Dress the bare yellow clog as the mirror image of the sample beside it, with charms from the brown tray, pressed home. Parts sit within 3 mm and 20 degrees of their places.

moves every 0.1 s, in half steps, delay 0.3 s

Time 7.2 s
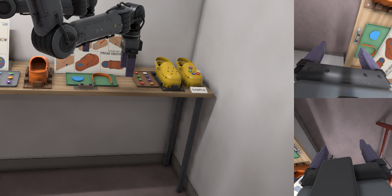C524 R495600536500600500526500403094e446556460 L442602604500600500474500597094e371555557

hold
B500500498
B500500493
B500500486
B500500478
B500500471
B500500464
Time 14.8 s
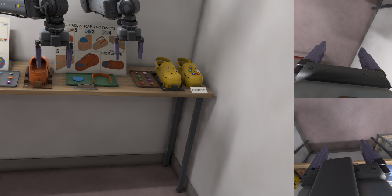C524 R429600522500600500408500461094e347556560 L496599576512599499594489531094e441555648

L534474439495520474500e557490497
L529472431493522471500e561486498
L526470428492526471500e566484495
L520470427489528472500e570480495
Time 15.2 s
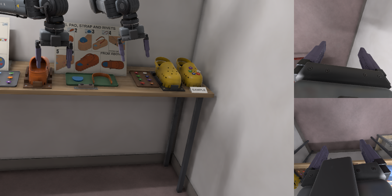C524 R429600522500600500408500461094e347556560 L504594564530595495594471519094e453553648

L511472424489530474500e570474495
L502478426490532475500e572466495
L495484434490534476500e574460496
L487492442491536481500e573456498
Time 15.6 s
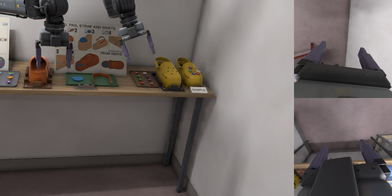C524 R429600522500600500408500461094e347556560 L508588548548586481588452503094e470548647

L479504455494536486500e571448497
L479514471497538489500e571442497
L480520484500538494500e569434496
L487526496503536497500e566428493
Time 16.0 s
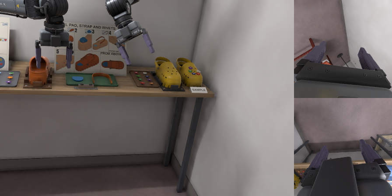C524 R429600522500600500408500461094e347556560 L506586535553576463577438484094e488537645

L500524506504534499500e565420491
L516522517506532500500e562410492
L533518530510530501500e556404493
L549514547512524503500e549396497
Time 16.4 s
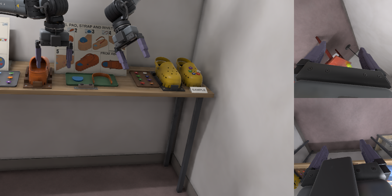C524 R429600522500600500408500461094e347556560 L504591534545575450567435463094e504521644

L564512568515516506500e538394504
L575508589519510507500e526394509
L582502608523502508500e518392517
L588492624524494511500
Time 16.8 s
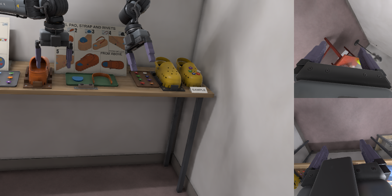C524 R429600522500600500408500461094e347556560 L514594544534580450560441446094e514499643

L589482637524488511500
L583474650524480511500e485404537
L575466656522474512500e475414545
L565456661519468514500e469418545
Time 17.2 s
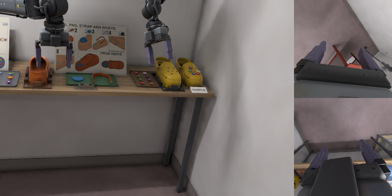C524 R429600522500600500408500461094e347556560 L533593572529589466566455439094e516475648

L550454665517466515500e462422548
L537450660513462514500e458432546
L519450655513460514500e454442547
L503452646508460515500e452452545
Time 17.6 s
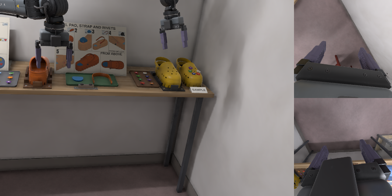C524 R429599522500600500408500461094e347556560 L547583607525596486582471451094e509456658

L491454639506458514500e451456542
L481458628504460514500e449464542
L473464613501462513500e449472540
L466468601499464512500e451474536
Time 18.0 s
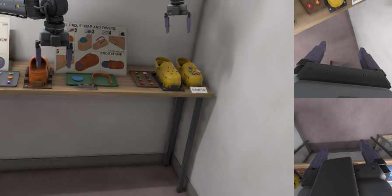C524 R429600522500600500408500461094e347556560 L549574637518598498595482475094e501447666

L463474587499466510500e456480531
L463478573499468510500e461486527
L463482560497474510500e464490523
L468486549498478508500e470492519
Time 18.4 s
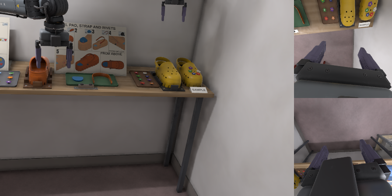C524 R429600522500600500408500461094e347556560 L541565664508600502599492507094e487439676

L473490536498482506500e475496516
L478494525498486506500e482496512
L485496517499492504500
L493498509499496502500
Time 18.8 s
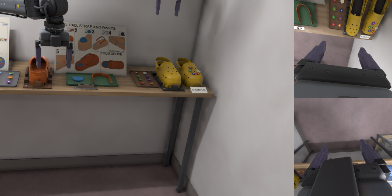C524 R429600522500600500408500461094e347556560 L534562675502600501597498524094e480437681

hold
hold
hold
R500504500 L502504501
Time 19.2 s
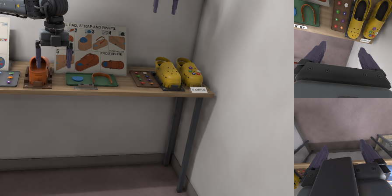C524 R429600522500600500408500461094e347556560 L531561677500600500596500529094e479437682

R500512500e500514500 L500510500e498510499
R500520500e500524500 L500520500e496520501
R500526500e500530500 L500528500e496528501
R500534500e500534500 L500534500e498534499
R500542500e500540500 L500542500e500540500
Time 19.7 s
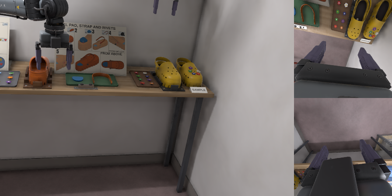C524 R429602522500600500408500461094e347558560 L532564677500600500596500529094e479439682

R500550500e500542500 L500550500e502544501
R500550500e500542500 L500550500e502546501
R500546500e500542500 L500546500e500542500
R500542500e500542500 L500542500e498540499
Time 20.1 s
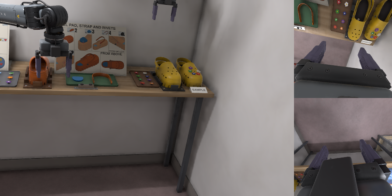C524 R429612522500600500408500461094e347567560 L532573677500600500596500529094e479449682

R500540500e500542500 L500540500e498540501
R500540500e500540500 L500540500e498540501
R500542500e500540500 L500540500e500540500
R500540500e500540500 L500540500e498538499
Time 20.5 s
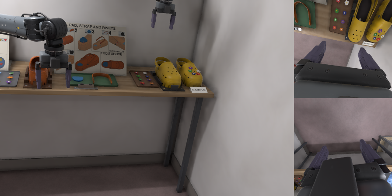C524 R429622522500600500408500461094e347576560 L532583677500600500596500529094e479458682

R500540500e500540500 L500540500e500540500
R500538500e500540500 L500540500e498538499
R500540500e500540500 L500542500e500540500
R500540500e500540500 L500540500e498540499
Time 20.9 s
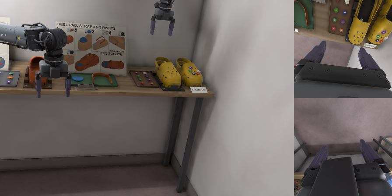C524 R429631522500600500408500461094e347585560 L532592677500600500596500529094e479467682

R500538500e500540500 L500538500e498538501
R500540500e500540500 L500538500e498538499
R500540500e500540500 L500538500e498538499
R500540500e500540500 L500540500e498540499
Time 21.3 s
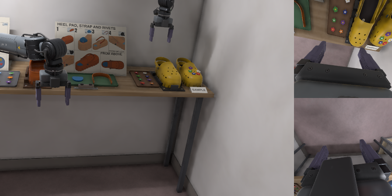C524 R429640522500600500408500461094e347594560 L532601677500600500596500529094e479476682

R500540500e500540500 L500542500e500540500
R500540500e500540500 L500542500e500540500
R500540500e500540500 L500540500e498538499
R500538500e500540500 L500538500e498538501
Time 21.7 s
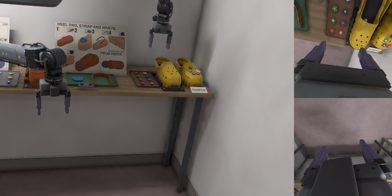C524 R429649522500600500408500461094e347603560 L532611677500600500596500529094e479485682

R500538500e500540500 L500538500e498538501
R500538500e500540500 L500538500e498538499
R500542500e500540500 L500542500e500540500
R500540500e500540500 L500540500e498538499
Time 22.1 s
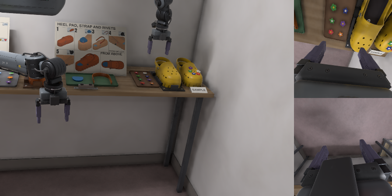C524 R429656522500600500408500461094e347610560 L532618677500600500596500529094e479492682

R500538500e500540500 L500536500e498538499
R500532500e500540500 L500532500e496534501
R500526500e502536501 L500526500e494530500
R500518500e500524500 L502518501e496520499
